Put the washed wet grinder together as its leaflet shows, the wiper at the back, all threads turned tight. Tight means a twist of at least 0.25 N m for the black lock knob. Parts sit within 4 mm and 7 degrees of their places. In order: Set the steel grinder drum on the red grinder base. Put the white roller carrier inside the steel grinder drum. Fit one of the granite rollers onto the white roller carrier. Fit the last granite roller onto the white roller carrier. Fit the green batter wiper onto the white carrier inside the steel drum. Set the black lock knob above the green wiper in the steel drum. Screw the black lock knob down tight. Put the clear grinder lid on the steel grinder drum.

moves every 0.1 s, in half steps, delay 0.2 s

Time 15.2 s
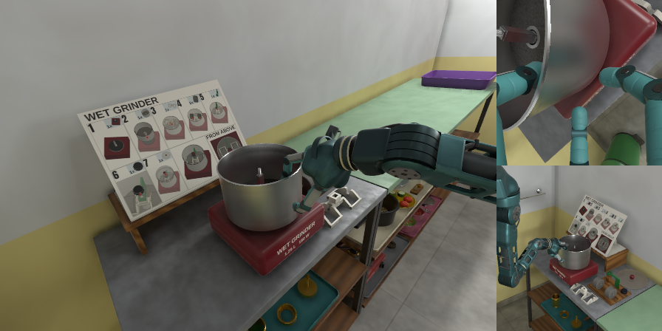C529 R521584360462584540559555441057t500455653i528516653m472516653e614554304

R500474502t500503500i502501500m498501500
R502448500498502500500t500505500
R507426493494504501500t500505500
R517426481488506502500t500505500
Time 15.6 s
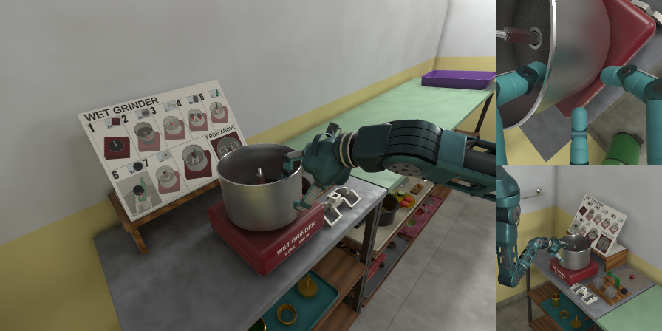C529 R521579360462584539559555440057t500458653i530517653m470517653e613554304

R541452458479508503500t500501500
R565490440475510502500t500504499i495497498m505497498
R576520429473512502500t500503500i501500500m499500500
R574534431473514502500
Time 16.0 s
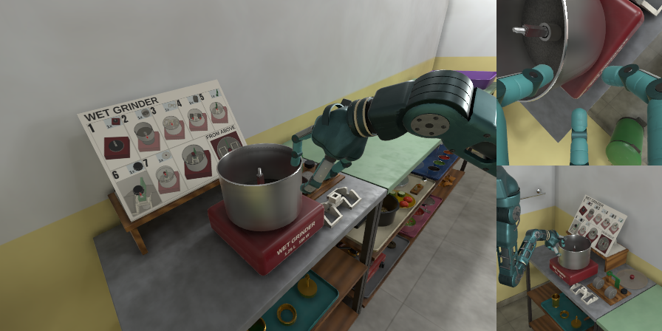C529 R528569353463588531554548431054t500462652i529517652m471517653e617554303

R565548438478512500500
R553554446480512499500
R539550458484508497500
R527540470488506498500
